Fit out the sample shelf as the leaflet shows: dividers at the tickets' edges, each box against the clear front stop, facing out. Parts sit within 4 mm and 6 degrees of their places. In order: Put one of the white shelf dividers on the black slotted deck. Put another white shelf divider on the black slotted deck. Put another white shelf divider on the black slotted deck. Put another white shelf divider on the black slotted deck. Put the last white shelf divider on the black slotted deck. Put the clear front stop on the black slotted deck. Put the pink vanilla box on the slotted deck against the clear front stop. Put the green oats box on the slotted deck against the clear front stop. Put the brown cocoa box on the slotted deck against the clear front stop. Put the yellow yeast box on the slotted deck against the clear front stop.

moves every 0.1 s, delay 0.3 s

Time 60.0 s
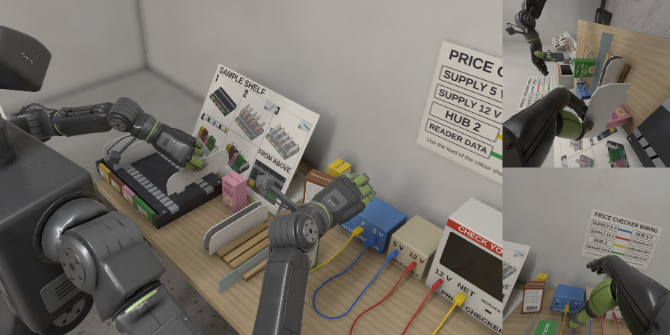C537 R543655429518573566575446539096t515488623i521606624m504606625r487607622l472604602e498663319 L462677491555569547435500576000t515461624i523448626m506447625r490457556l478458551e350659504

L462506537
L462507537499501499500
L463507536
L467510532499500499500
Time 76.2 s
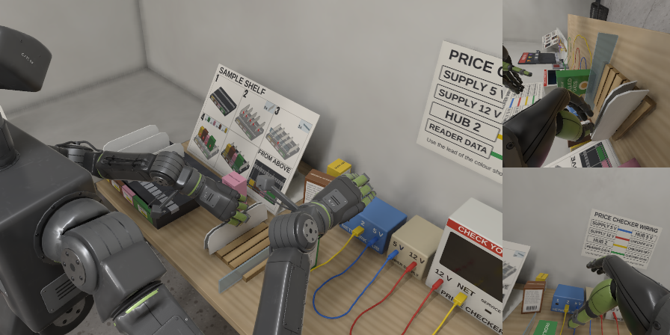C537 R543655429518573566575446539096t515488623i521606624m504606625r487607622l472604602e498663319 L493697461551570550433495574009t515465625i524441626m506441625r490460566l479461560e387677487

L499509499
L499512500
L499512501t506499500
L499511501t508492500i500506500m500505500
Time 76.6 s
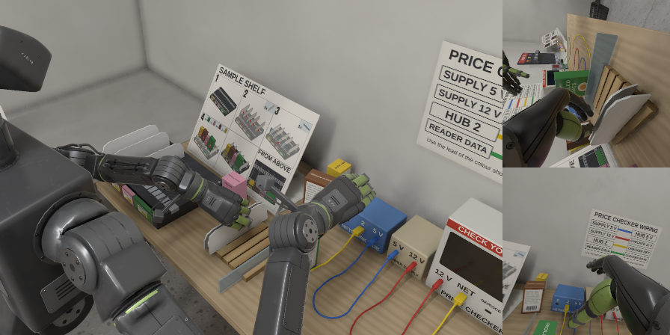C537 R543655429518573566575446539096t515488623i521606624m504606625r487607622l472604602e498663319 L494699461551569551433495574010t510466625i524441626m506441625r490460566l479461560e387678486

L499510502
L499509502t510491500i500506500m500505500
Lt511492501i500505500m500505500
Lt512493499i499503499m500502499r500500499
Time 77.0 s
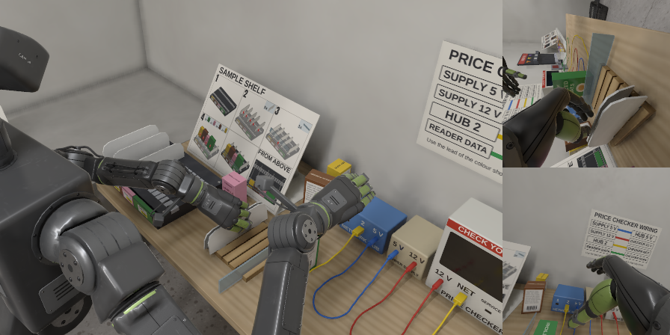C537 R543655429518573566575446539096t515488623i521606624m504606625r487607622l472604602e498663319 L494701460552568551433495574005t504465624i524445626m506445625r490460566l479461560e386679485

Lt513488498i498506498m500505498r500500497l500500498
Lt513484496i498507497m500507496l501500497
Lt513484496i499506498r500500497
Lr500500497l501499497
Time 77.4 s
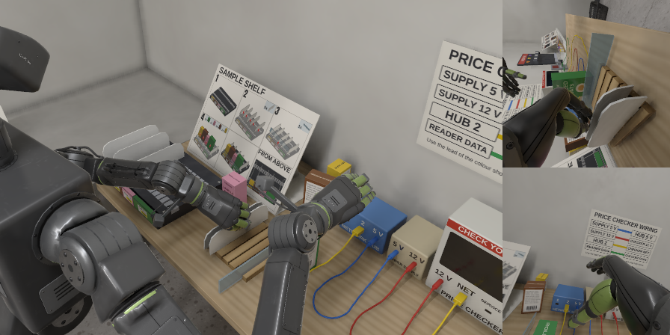C537 R543655429518573566575446539096t515488623i521606624m504606625r487607622l472604602e498663319 L494701460552568551433495574000t503459623i523451625m506447625r490460565l479461559e386679485

L499499500500500500500r500500497
Lr500500497l500500498
Lr500500497l500500498
Lt508490497i499500500m498509496l500500498
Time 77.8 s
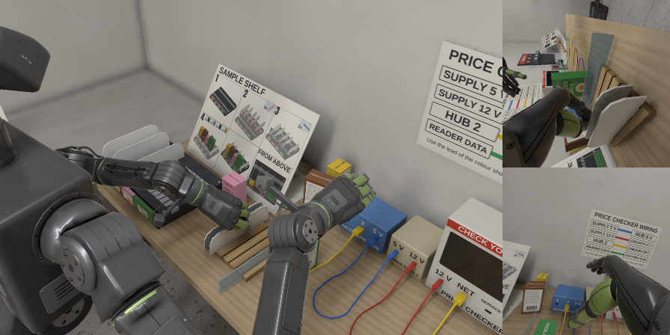C537 R543655429518573566575446539096t515488623i521606624m504606625r487607622l472604602e498663319 L494701460552568551433495574000t504456623i523453624m508447626r490460562l479460555e386679485

L498498500i500499500r500499498l500499498
hold
Lt508489497l500499499
Lt507488496i500501500r499499499l500499499
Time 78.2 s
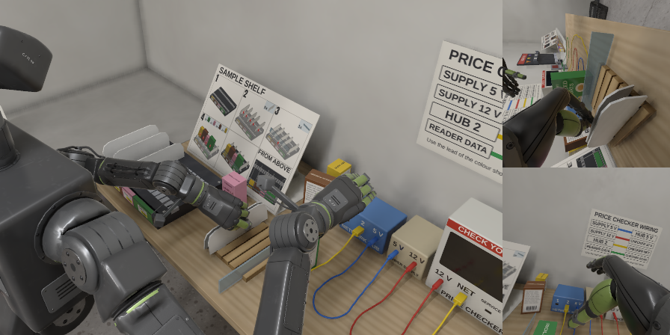C537 R543655429518573566575446539096t515488623i521606624m504606625r487607622l472604602e498663319 L494701460552568551433495574000t509455623i522456623m507445626r490460559l479460553e386679485

Lt507489496
Lt506496498i500497501m499506497r500500502l501500502
Lt506505500i502490502m499500498r500501504l500501503
Lt505510501i502487502m499497498r500501508l501502507
Lt504510502
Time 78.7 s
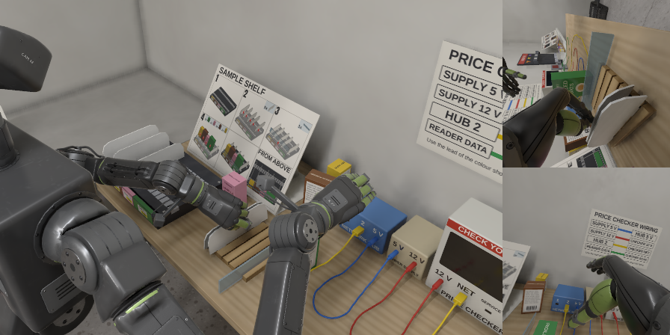C537 R543655429518573566575446539096t515488623i521606624m504606625r487607622l472604602e498663319 L494701461552568551433495574000t510455623i522455624m507445627r490459558l479459552e386679485

Li500494500m500497500l500501504
Lt501506501
Lt501506501
L498500501t501506501
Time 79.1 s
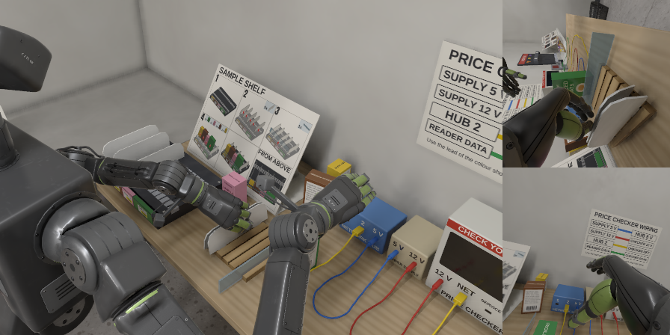C537 R543655429518573566575446539096t515488623i521606624m504606625r487607622l472604602e498663319 L494701460552568551433495575004t514461624i524442625m506442625r490460565l479461559e386679485

L497502502499500501500t501507501
hold
L497496503499499501500t502508502
L497490503
L497488503499500499500t503509502
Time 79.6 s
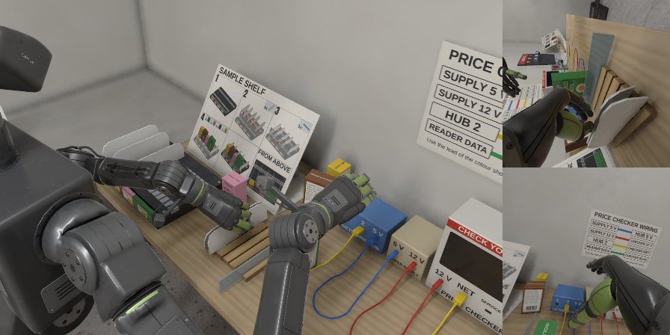C537 R543655429518573566575446539096t515488623i521606624m504606625r487607622l472604602e498663319 L494701460552569550434495575006t514462623i524441625m506442625r490460566l478461559e386679485

L496489503499500498500t501509502
L496492502498500498500
L497495502498500498500t499497500
Lt499495499
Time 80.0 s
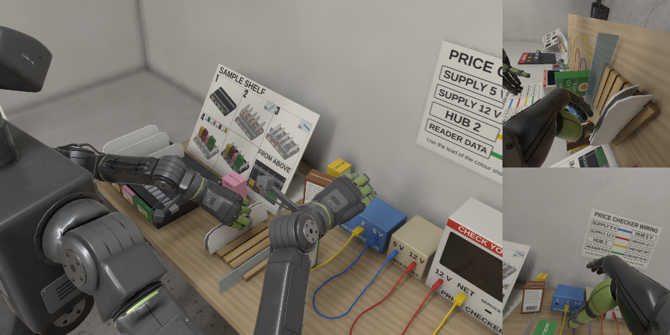C537 R543655429518573566575446539096t515488623i521606624m504606625r487607622l472604602e498663319 L494698461552570550433497574012t516468625i524441625m506442625r490460566l478461559e386678487

L499499499500500499500
hold
hold
Lt499499500
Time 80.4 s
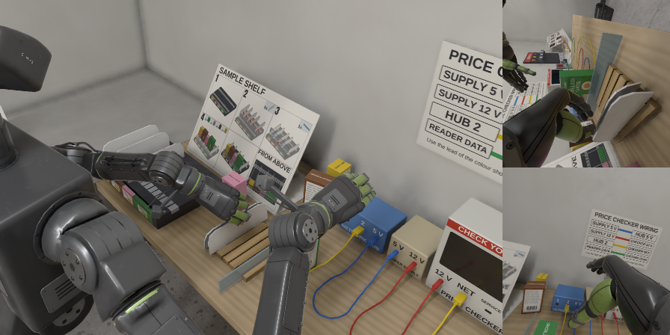C537 R543655429518573566575446539096t515488623i521606624m504606625r487607622l472604602e498663319 L493696462553569548433499574011t516467625i524441625m506442625r490460566l478461559e385678487

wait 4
L496498503
L493497506501500501500
L490497508502500502500
L489497509502501502500
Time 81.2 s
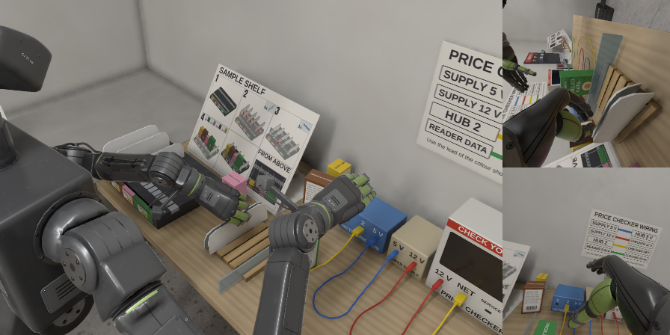C537 R543655429518573566575446539096t515488623i521606624m504606625r487607622l472604602e498663319 L493696462554569548433500574009t515465624i524441625m506442625r490460566l478461559e384678487

L492499508501501502500
L495500505501500501500
L497503502
L498504500
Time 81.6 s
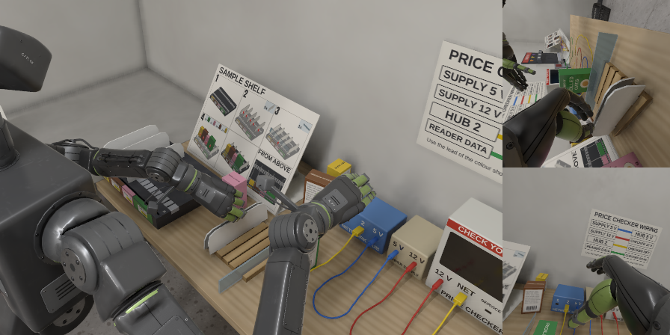C537 R543655429518573566575446539096t515488623i521606624m504606625r487607622l472604602e498663319 L489695465552569550434496575009t515465624i524441625m506442625r490460566l478461559e382676490

hold
L499501499
L501501497i500499501
L502500496
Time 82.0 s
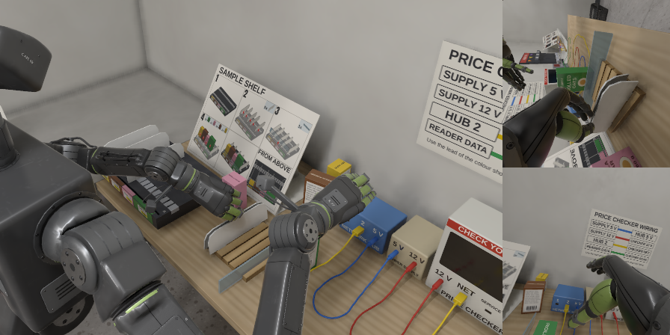C537 R543655429518573566575446539096t515488623i521606624m504606625r487607622l472604602e498663319 L489697466552569550434495575009t515465624i524442625m506442625r490460566l478461559e381676490

L502500496i501497501
L502500496
L502499496
L501498497
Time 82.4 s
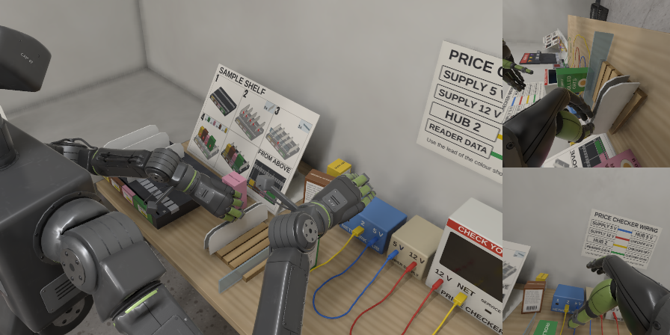C537 R543655429518573566575446539096t515488623i521606624m504606625r487607622l472604602e498663319 L490697465552569550434495575009t515465624i523442626m506442625r490460566l478461559e383677489

L500496498i499500500
L500494498
L501494497i500499500
L503495496
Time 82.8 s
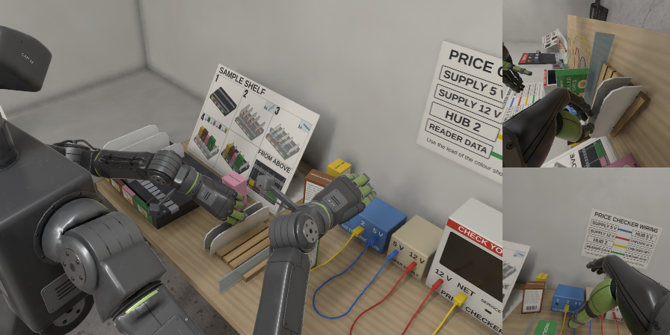C537 R543655429518573566575446539096t515488623i521606624m504606625r487607622l472604602e498663319 L491697464551569550434495575009t515465624i524442625m506442625r490460566l478461559e384677489

L504497495
L503499495
L501499497
hold
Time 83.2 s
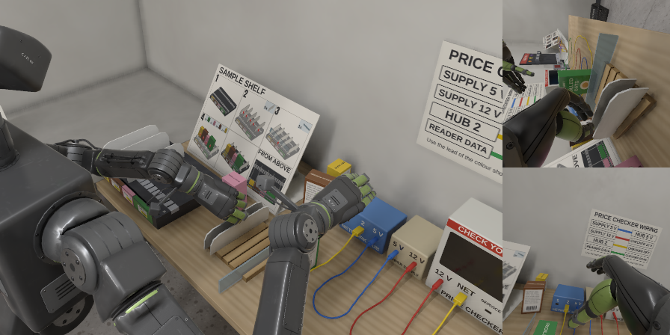C537 R543655429518573566575446539096t515488623i521606624m504606625r487607622l472604602e498663319 L492695462552569550434495575009t515465624i524441625m506442625r490460566l478461559e386676488

hold
hold
hold
hold
L499502499
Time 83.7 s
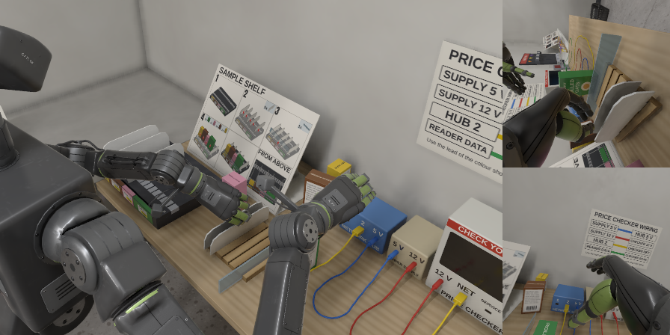C537 R543655429518573566575446539096t515488623i521606624m504606625r487607622l472604602e498663319 L493695461552569550434495575009t515465624i524441625m506442625r490460566l478461559e387676487

L499506499
L500509499
L500511500
L500511500501500500500
L499510499
L499507499
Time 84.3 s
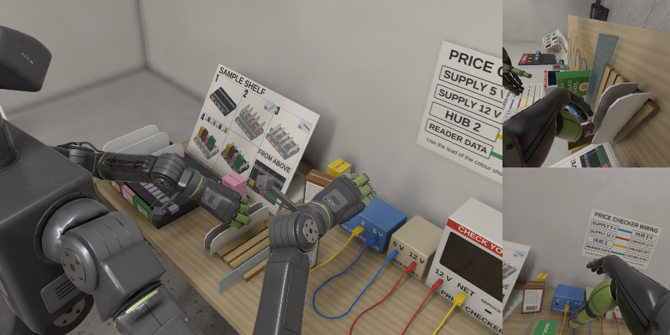C537 R543655429518573566575446539096t515488623i521606624m504606625r487607622l472604602e498663319 L494699461552569550434495575009t515465624i524441625m506442625r490460566l478461559e386678486

L499503500
L498501500
hold
hold
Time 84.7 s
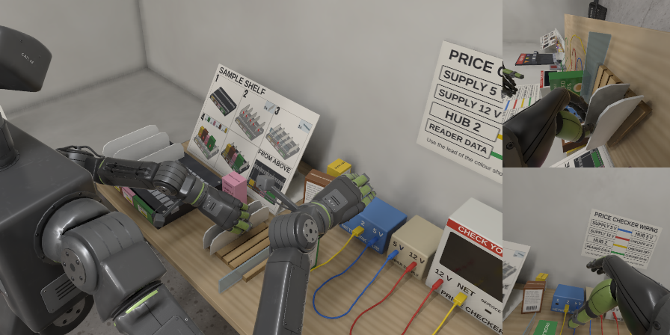C537 R543655429518573566575446539096t515488623i521606624m504606625r487607622l472604602e498663319 L494703461551569551434494575009t515465624i524441625m506442625r490460566l478461559e386679485

L499498500t500495500i500504500m500504500
hold
Lt500495500i500504500m500505500
Lt500495500i500505500m500505500
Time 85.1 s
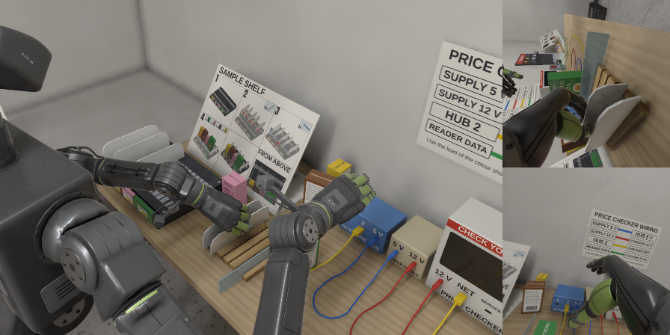C537 R543655429518573566575446539096t515488623i521606624m504606625r487607622l472604602e498663319 L494703461551569551434494575009t515465624i524441625m506442625r490460566l478461559e386679485

Lt500501500i500505500m500499500
Lt500498499i500502500m500501499
Lt501492497i499501499m500503498
Lt502485495i499503498m500506497r500500497l501500498
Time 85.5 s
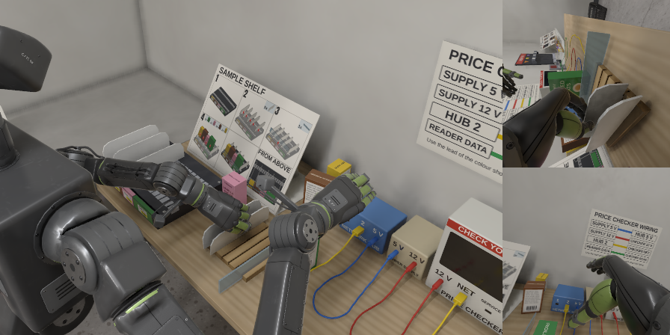C537 R543655429518573566575446539096t515488623i521606624m504606625r487607622l472604602e498663319 L494703461551569551434494575001t515461625i524446626m506446626r490460566l478461559e386679485

Lt502483494i498505497m499507497
L499498500t502485495r500500497l501499497
L499491499m499508497r500500497l501499497
L499481499i499506498
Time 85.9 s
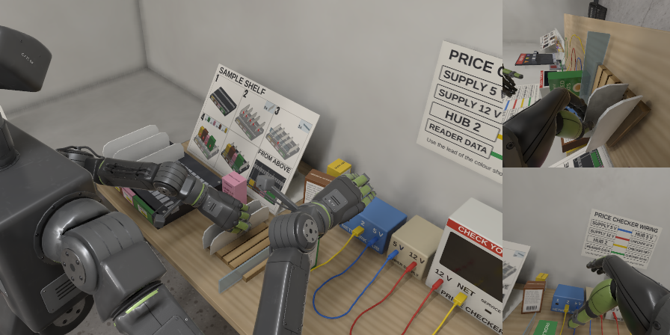C537 R543655429518573566575446539096t515488623i521606624m504606625r487607622l472604602e498663319 L494703461551569551434494575000t515460624i524446625m507446625r490460564l479461558e386679485

L499467500r500500497l500500498
L499455500r500499497l500500498
L499448500
L498447501t501486495r500499497l500499498
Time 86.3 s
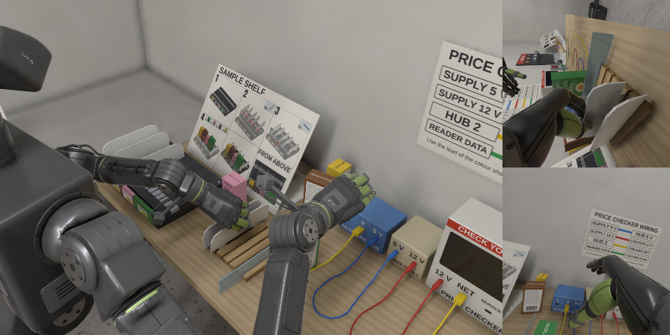C537 R543655429518573566575446539096t515488623i521606624m504606625r487607622l472604602e498663319 L494698461551569551434494575000t515459624i523446625m506446625r490460561l479460555e388676487

L494452504
L489461509
L480482519499500500500r500499499l500499499
L470498528498500499500
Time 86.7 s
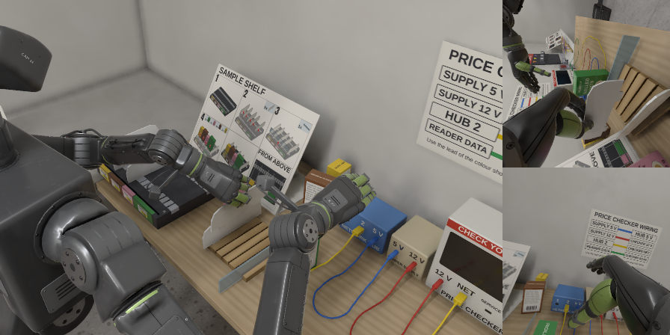C537 R543656429518573566575446539096t515488623i521606624m504606625r487607622l472604602e498663319 L494676461552569551434495575000t515459624i524446625m506446625r490459558l479460553e394666492

L464509533
L461513536499501499500m499507496r499499499
L462514536499501498500
L462515536499501498500
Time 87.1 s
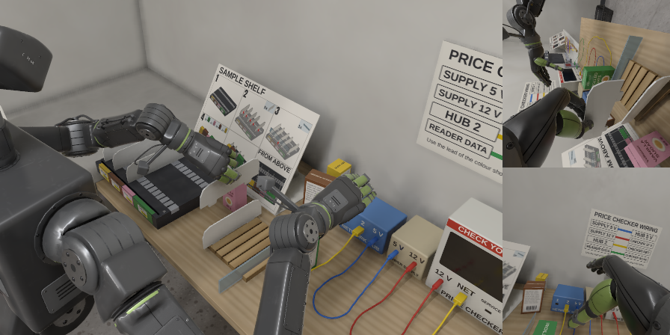C537 R543656429518573566575446539096t515488623i521606624m504606625r487607622l472604602e498663319 L484670471552570549434497575000t515459624i524446625m506446625r490458557l478458552e380665499

L462515535499501499500
L461514535498501499500
L462514536
L462515537499500499500
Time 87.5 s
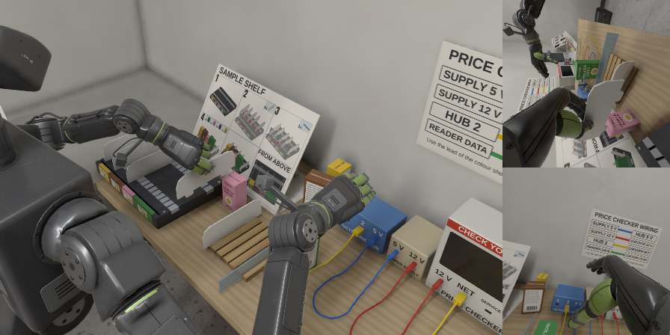C537 R543655429518573566575446539096t515488623i521606624m504606625r487607622l472604602e498663319 L467677487555569547435499576000t515459624i524446625m506447625r489457556l478458551e355665502

L462515535499501499500
L464515534499501499500
L471515527499500499500
L480515518499500499500
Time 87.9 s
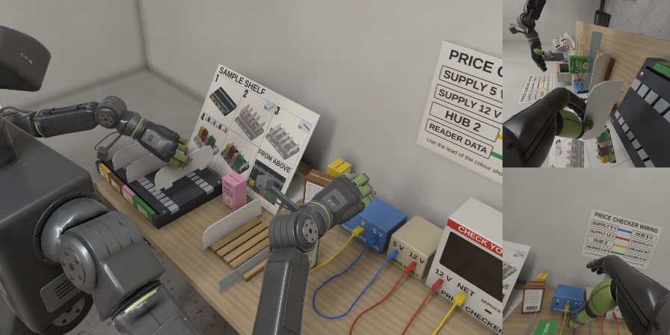C537 R543655429518573566575446539096t515488623i521606624m504606625r487607622l472604602e498663319 L451684503556569545436502577000t515459624i524446625m506447625r489457556l478458551e333659500

L490512509t500487495l500500499
L497508502
L499503499
L499500499
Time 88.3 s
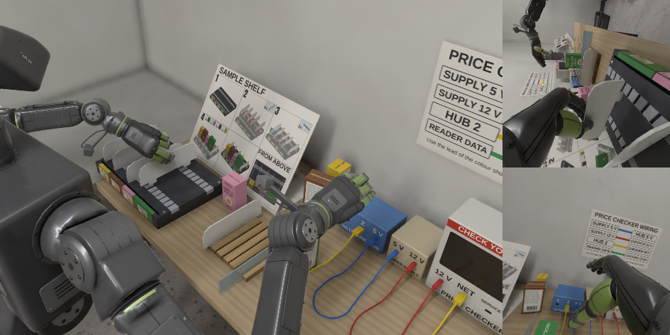C537 R543655429518573566575446539096t515488623i521606624m504606625r487607622l472604602e498663319 L440691514558569544436504577000t515459624i524446625m506447625r489457556l478458551e325657497

hold
hold
hold
hold
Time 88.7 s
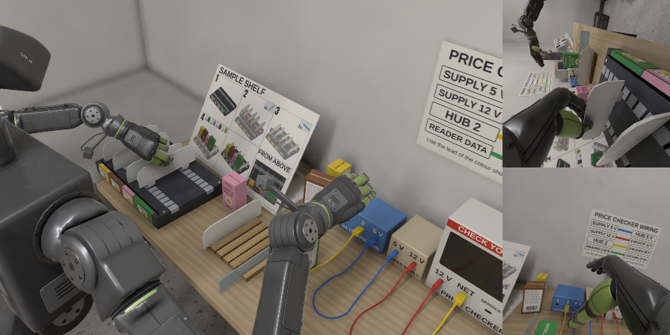C537 R543655429518573566575446539096t515488623i521606624m504606625r487607622l472604602e498663319 L440692514557569544436504577000t515460624i524446625m506447625r489457556l478458551e325657497

L500499499
hold
L500499499
hold
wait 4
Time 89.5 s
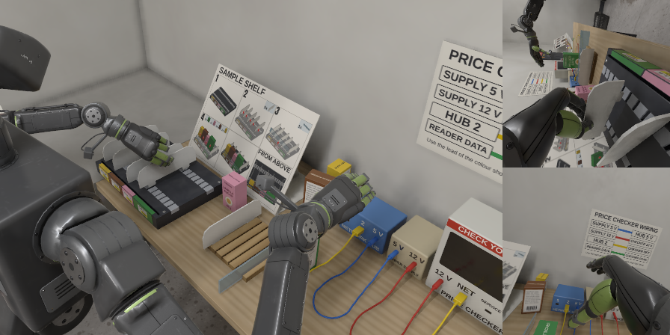C537 R543655429518573566575446539096t515488623i521606624m504606625r487607622l472604602e498663319 L440692514557569544436504577000t515460624i524446625m506447625r489457556l478458551e325658497

L498499499500501500500
L498500500
L498501500501501501500
L498501500502502501500
L498501500
L498501500501501500500
L498501499
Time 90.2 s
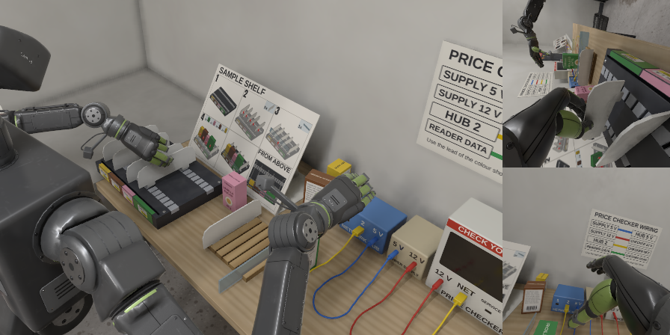C537 R543655429518573566575446539096t515488623i521606624m504606625r487607622l472604602e498663319 L439693514558569543438503578000t515460624i524446625m506447625r489457556l478458551e325658497

L498502499
L499503499
L499505500
L499506499
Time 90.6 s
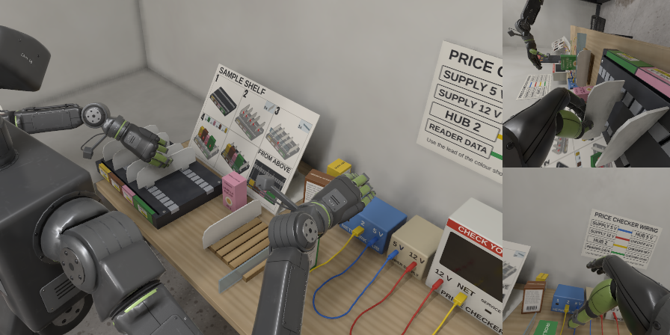C537 R543655429518573566575446539096t515488623i521606624m504606625r487607622l472604602e498663319 L439694514558569544439502579000t515460624i524446625m506447625r489457556l478458551e325658497

L499507499
L499505500
L499503500
hold
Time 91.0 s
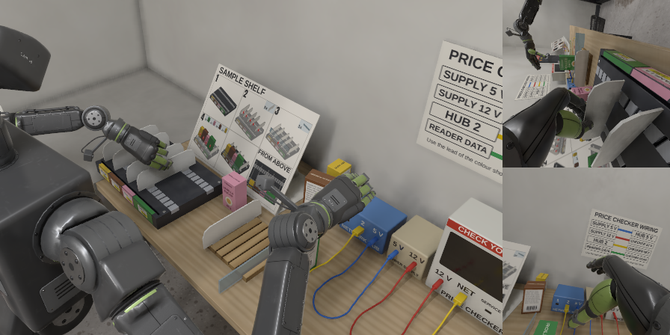C537 R543655429518573566575446539096t515488623i521606624m504606625r487607622l472604602e498663319 L439696514558569543439502579000t515460624i524446625m506447625r489457556l478458551e325659496

hold
hold
L499500500t500493498i499503499m500504498
Lt500501500i500500501m500501500
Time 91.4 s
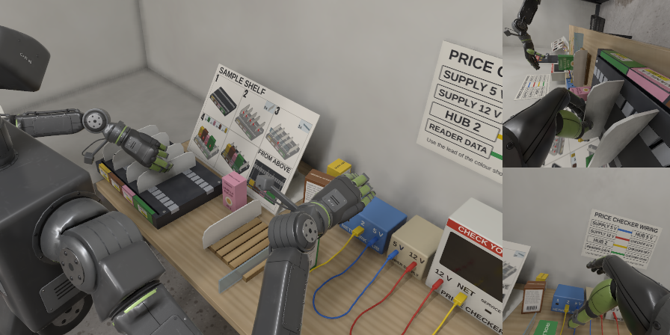C537 R543655429518573566575446539096t515488623i521606624m504606625r487607622l472604602e498663319 L439697514558569544439502579000t514460624i523446625m506447625r489457556l478458551e325659496

L499499500t500502500i500498500m500498500
L499498500t500504500i500496500m500496500
L500494500t500506500i500491500m500493500r500501502l500501501
L500488499t501506500i500494500r501503503l501502505
L499480499t501504500i500497500r500502506l501501504
L500476498t501501500i500501500r500501504l501502504
L506477493i500501500l501501504
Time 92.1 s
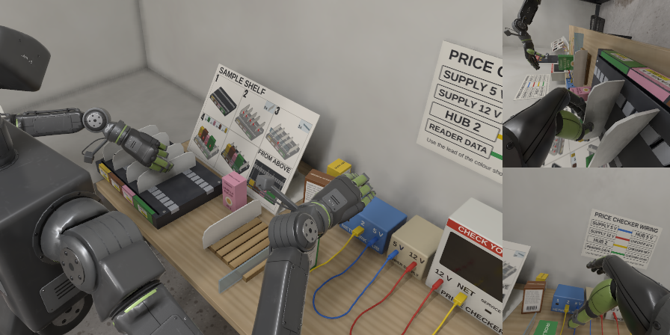C537 R543655429518573566575446539096t515488623i521606624m504606625r487607622l472604602e498663319 L439696514558569543439502579010t514465624i524440626m506441625r490458557l478459551e325659497

L513483486t500498500r500500505l501501505
L523492476500499500500t500494498i500503499m500502499r500500504l500500503
L531500470t500499500i500501500m501500500r500500504l500500502
L535504466500499500500t500495499i500503499m500502499r500500501
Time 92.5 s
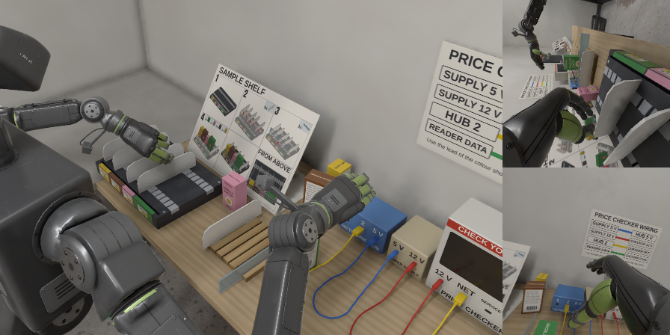C537 R543655429518573566575446539096t515488623i521606624m504606625r487607622l472604602e498663319 L441687512558569544439502579013t515467624i524439626m506439625r490460562l479461557e327657499

L535506465501498501500t501492498i499505499m500504499r500500497l501499498
L535506464t501487496i499507498m500506498r500500497
L534505465500499500500t500504501i500499501m500500501r500500501l500500501
L534506465500498500500i501496501r500500502l500500502
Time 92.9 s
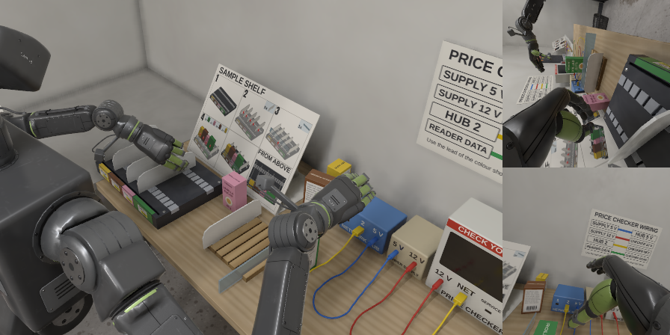C537 R543655429518573566575446539096t515488623i521606624m504606625r487607622l472604602e498663319 L455688499557569545437501578007t515463624i524442625m506440625r490460566l478461560e343665500

L535506465
L535507465501499499500r500500501
L533506467501499499500
L529507469500499500500
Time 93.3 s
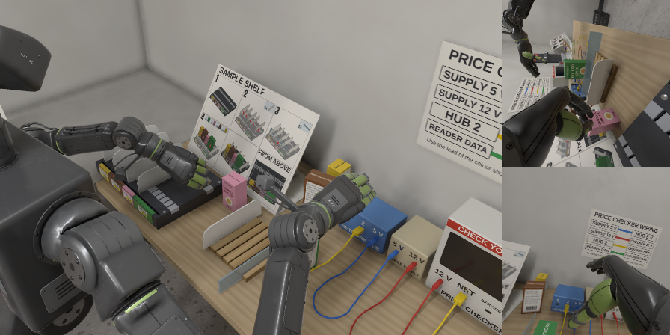C537 R543655429518573566575446539096t515488623i521606624m504606625r487607622l472604602e498663319 L471691483555569547435500576006t515463624i523442625m506442625r490460565l479461560e362674496

L523508476500499500500
L514507485
L505504493
L500501498
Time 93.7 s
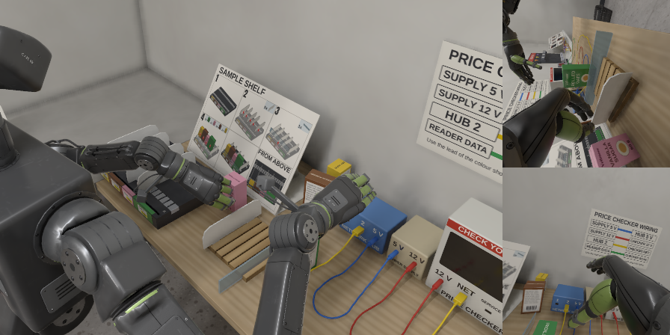C537 R543656429518573566575446539096t515488623i521606624m504606625r487607622l472604602e498663319 L486694469554569548434499575009t515465624i524441625m506441625r490460566l479461560e378680488

hold
hold
hold
hold
